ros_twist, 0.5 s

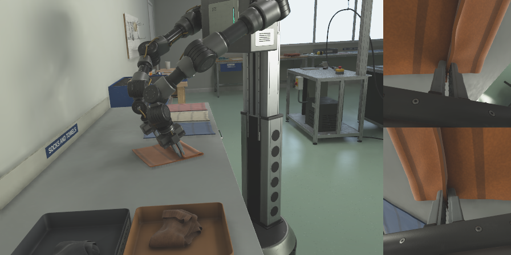R 447 -103 847, -41 10 -90, 90 -9 -42, 6. L 475 109 847, -43 -1 -90, -90 8 43, 7. Base. Camera 1126 1220 1321, -52 -81 -27, -83 55 -5

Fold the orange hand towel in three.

right_twist: {linear: {x: 0.018, y: -0.001, z: 0.016}, angular: {x: -0.03, y: -0.03, z: 0.00}}
right_gripper: {position: 0.022}
left_twist: {linear: {x: 0.013, y: -0.004, z: 0.013}, angular: {x: 0.00, y: -0.04, z: -0.02}}
left_gripper: {position: 0.022}
cmd_vel: {linear: {x: 0.000, y: 0.000}, angular: {z: 0.000}}
